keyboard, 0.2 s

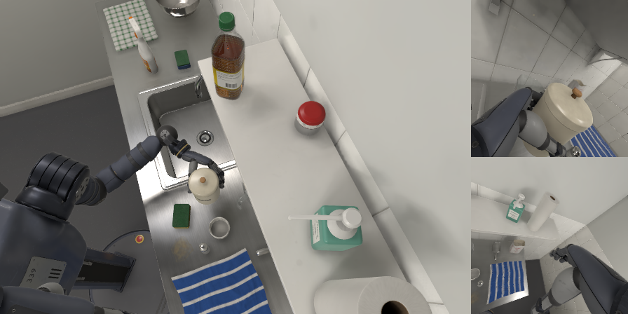R -185 442 -29, 0 100 0, 95 0 -33, 96, tips 15 -12 123, 21 106 124, 4 106 125, -13 107 122, -28 104 102. L -112 991 310, 16 37 -91, -99 1 -17, 91, tips 14 8 124, 20 -101 126, 3 -95 126, -13 -95 122, -27 -93 108. Camera 1176, -1 92 39, 100 1 0

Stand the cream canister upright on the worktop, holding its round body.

L> d2 f45 w3 x15
